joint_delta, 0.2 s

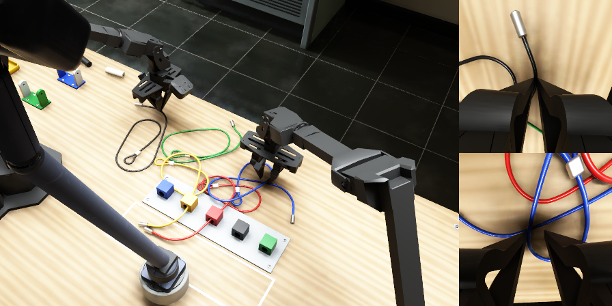R joints 54 34 79 0 66 58, 351 -72 17, 0 0 -100, 7 100 0, 23. L joints 26 18 105 2 57 -74, 416 289 27, -2 -2 -100, 99 -17 -1, 4. Camera -313 -285 893, 59 28 -75, 47 -88 3

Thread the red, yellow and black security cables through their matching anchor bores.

R501517460500519464500 L502469477500551528496
